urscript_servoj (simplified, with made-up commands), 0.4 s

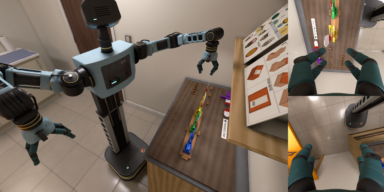R joints 64 135 -49 135 -62 92 98, 226 -430 1269, 0 0 -100, 0 100 0, 112, tips 19 -66 131, 19 66 131, -19 66 131, -19 -66 131. L joints 90 75 -69 93 89 -107 30, 465 432 1268, 7 2 -100, -97 -21 -7, 49, tips 19 33 131, 19 -33 131, -19 -32 131, -19 32 131. Torso joints 885. Base. Camera 661 -387 1725, -51 55 -66, 76 65 -3
right: servoj([1.1209, 2.3503, -0.8588, 2.3637, -1.0830, 1.6022, 1.7045])
right: rq_move(0)
right: set_thumb([0.019, -0.066, 0.131])
right: set_index([0.019, 0.066, 0.131])
right: set_middle([-0.019, 0.066, 0.131])
right: set_ring([-0.019, -0.066, 0.131])
left: servoj([1.5640, 1.3031, -1.2076, 1.6303, 1.5456, -1.8659, 0.5287])
left: rq_move(142)
left: set_thumb([0.019, 0.033, 0.131])
left: set_index([0.019, -0.033, 0.131])
left: set_middle([-0.019, -0.032, 0.131])
left: set_ring([-0.019, 0.032, 0.131])
set_torso([0.885])
set_base([0.000, 0.000, 0.0000])

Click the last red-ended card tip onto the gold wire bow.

right: servoj([1.1163, 2.3440, -0.8572, 2.3607, -1.0854, 1.6011, 1.7079])
left: servoj([1.5234, 1.6012, -1.1702, 1.9284, 1.6603, -1.8472, 0.5509])
left: rq_move(141)
left: set_thumb([0.019, 0.034, 0.131])
left: set_middle([-0.019, -0.033, 0.132])
